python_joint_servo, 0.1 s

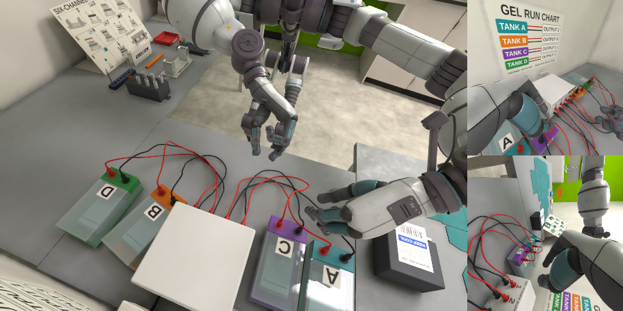R joints 153 31 -116 111 43 -29 11, 816 78 216, 82 -1 -58, 1 100 0, 8, tips 21 38 153, 23 79 154, 9 54 93. L joints 129 43 -84 62 125 -66 -2, 925 217 230, -28 -51 -82, -88 47 1, 9, tips 22 -37 153, 23 -78 155, 9 -55 93. Torso joints 298. Base. Camera 1173 101 632, -60 -17 -78, -33 94 4
right.servo_j([2.670, 0.535, -2.031, 1.939, 0.749, -0.500, 0.185])
right.gripper.move(0.008)
right.move_thumb(0.021, 0.038, 0.153)
right.move_index(0.023, 0.079, 0.154)
right.move_middle(0.009, 0.054, 0.093)
left.servo_j([2.250, 0.748, -1.460, 1.089, 2.183, -1.146, -0.030])
left.gripper.move(0.009)
left.move_thumb(0.022, -0.037, 0.153)
left.move_index(0.023, -0.078, 0.155)
left.move_middle(0.009, -0.055, 0.093)
torso.move(0.298)
base.move(0.000, 0.000, 0.000)

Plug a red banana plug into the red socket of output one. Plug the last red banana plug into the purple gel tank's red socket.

finish()
